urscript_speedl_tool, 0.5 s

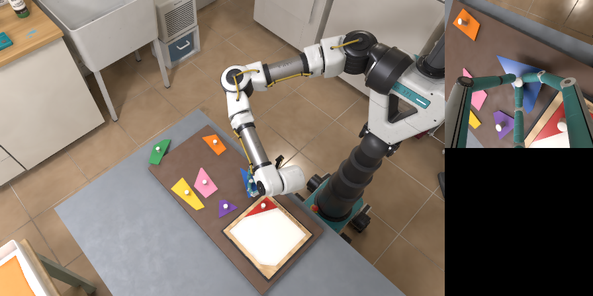R 106 1161 567, -32 86 40, 54 51 -67, 11, tips 0 -12 199, 10 6 199, -10 6 199. Base. Camera 1233, 0 85 53, 100 0 0

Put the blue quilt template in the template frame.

speedl(in_tool([-0.017, -0.010, -0.048, -0.02, -0.18, -0.32]), a=5)
rq_move(255)
set_thumb([0.000, 0.000, 0.000])
set_index([0.000, 0.000, 0.000])
set_middle([0.000, 0.000, 0.000])
set_base([0.000, 0.000, 0.000])
